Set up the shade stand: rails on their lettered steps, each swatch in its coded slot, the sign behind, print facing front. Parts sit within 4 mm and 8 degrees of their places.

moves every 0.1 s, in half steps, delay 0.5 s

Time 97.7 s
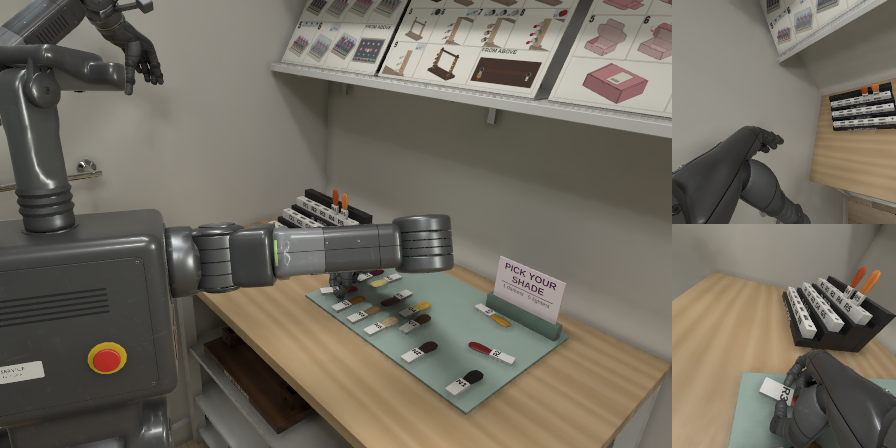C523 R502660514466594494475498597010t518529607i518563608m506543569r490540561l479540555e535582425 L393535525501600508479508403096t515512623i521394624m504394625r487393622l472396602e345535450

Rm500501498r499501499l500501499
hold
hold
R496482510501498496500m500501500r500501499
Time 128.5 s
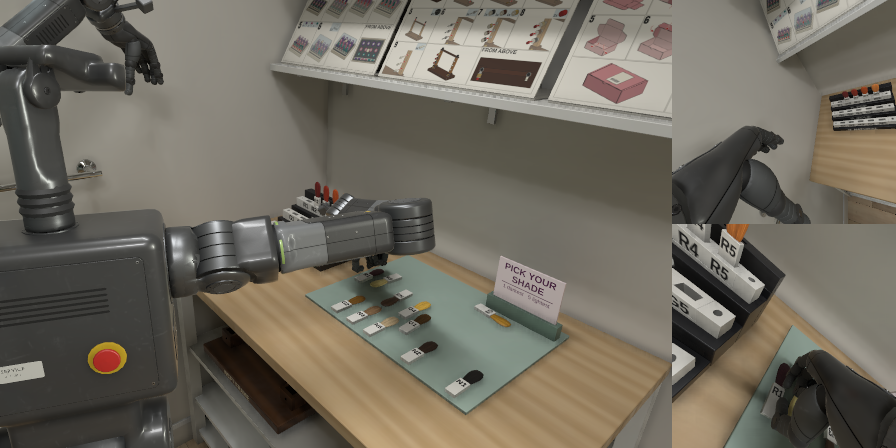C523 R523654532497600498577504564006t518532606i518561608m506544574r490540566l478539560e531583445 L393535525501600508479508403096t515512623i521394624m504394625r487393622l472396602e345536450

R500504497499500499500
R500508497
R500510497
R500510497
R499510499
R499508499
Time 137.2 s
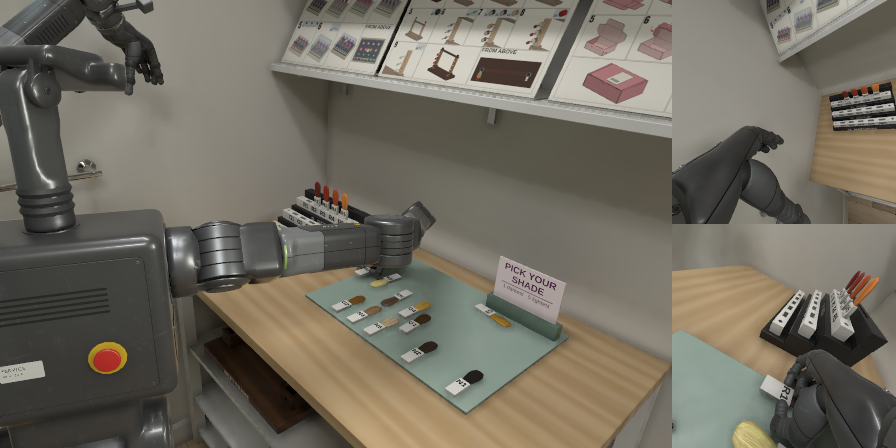C523 R525659539481597487436498577010t518530606i518564607m507544569r490540561l479539555e526596458 L393535525501600508479508403096t515512623i521394624m504394625r487393622l472396602e345536450

Rm500501498r499501499l500501499
hold
hold
Rr500502499l500501499
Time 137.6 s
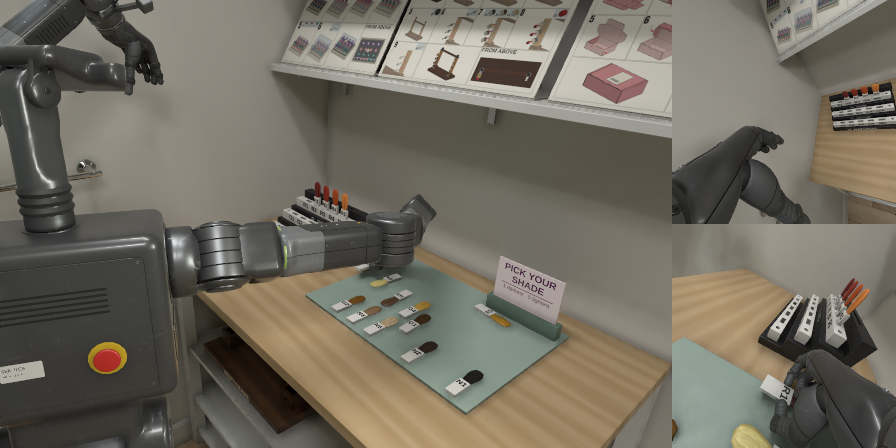C523 R525655539481597487436498577010t518530606i518564608m507544566r491540558l479540553e526595457 L393535525501600508479508403096t515512623i521394624m504394625r487393622l472396602e345536450

R497498494
hold
R499496496
hold
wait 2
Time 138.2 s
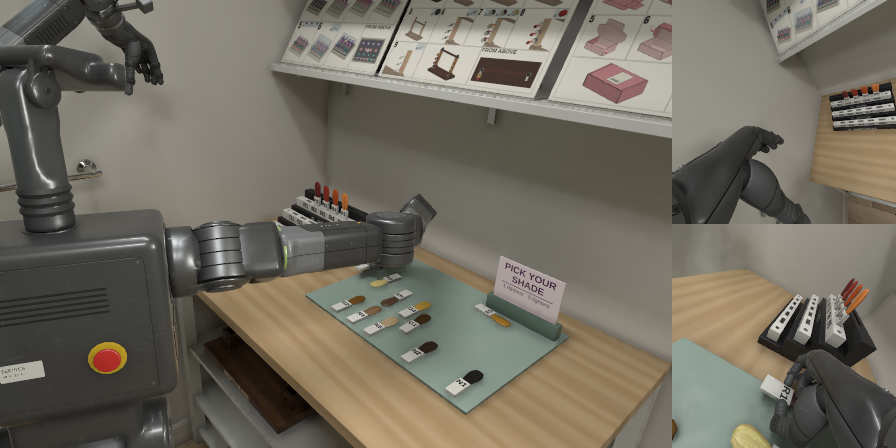C523 R525655539481597487436498577010t518530606i518565608m507545563r490543556l478542551e526595458 L393535525501600508479508403096t515512623i521394624m504394625r487393622l472396602e345536450

R494478500503500497500
R492458506506500491500
R485432513511500483500
R475416523518500476500
R466398532525498466500
R460392542532498459500
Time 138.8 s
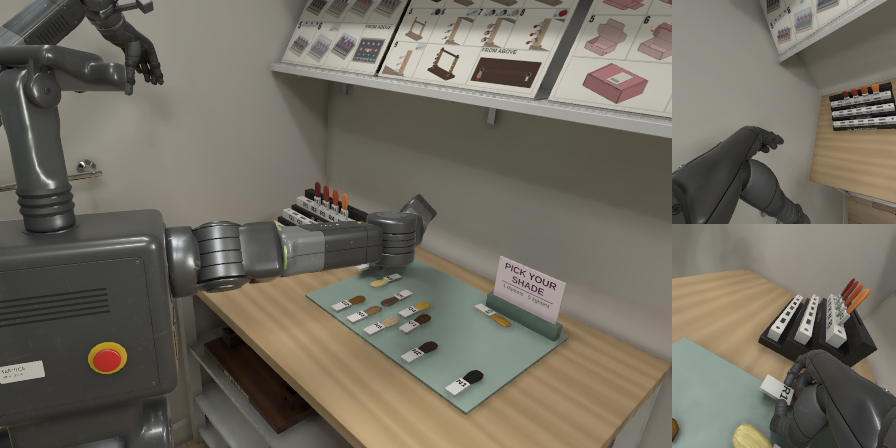C523 R525655539481597487436498577010t518530606i518565608m507545563r490543556l478542551e526595457 L393535525501600508479508403096t515512623i521394624m504394625r487393622l472396602e345536450

R450402554535500453500
R442418569537500450500
R433444580539498449500
R432462587539498449500e477518550
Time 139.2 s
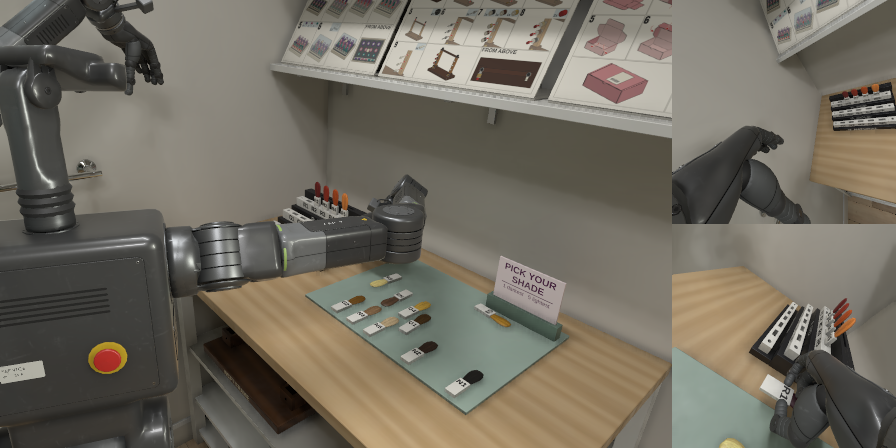C523 R522642543494600496435499576010t518530606i518564608m507545563r490543556l478542551e528590453 L393535525501600508479508403096t515512623i521394624m504394625r487393622l472396602e345536450

R431482589539500449500
R431490589539500449500
R429502590540498447500
R431506591539498449500
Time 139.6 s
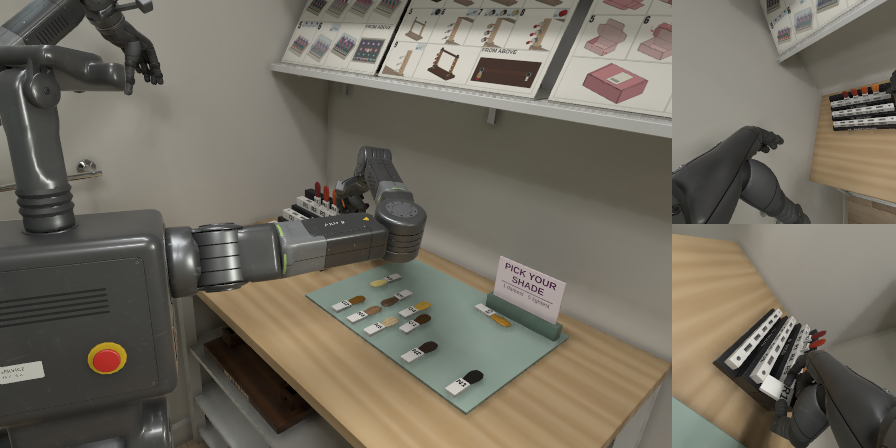C523 R513624555525595520435502576010t518530606i518564608m507545563r490543556l478542551e529588453 L393535525501600508479508403096t515512623i521394624m504394625r487393622l472396602e345536450

R428510597539500449500
R426510601539500449500
R429510599535500453500e409544573
R439512591529498459500e408534566
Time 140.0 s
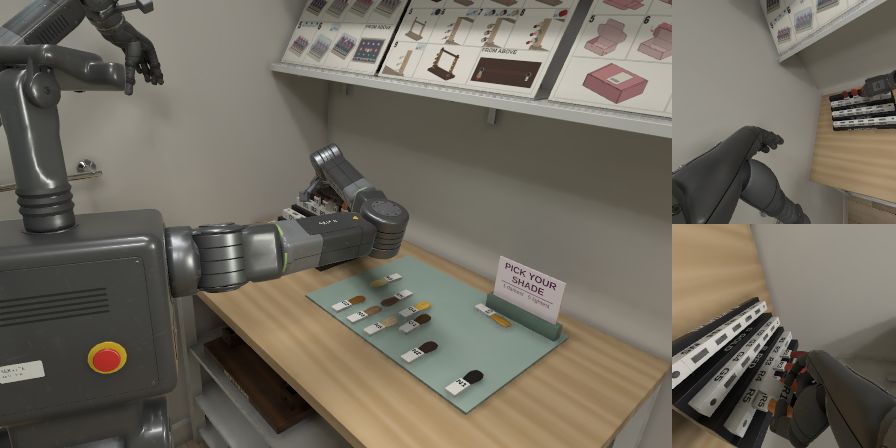C523 R501619574554572542436504577010t518530606i518564608m507545563r490543556l478542551e522593465 L393536525501600508479508403096t515512623i521394624m504394625r487393622l472396602e345535450

R461514577522500469500
R487520560517500477500
R506522537510500487500
R516520518
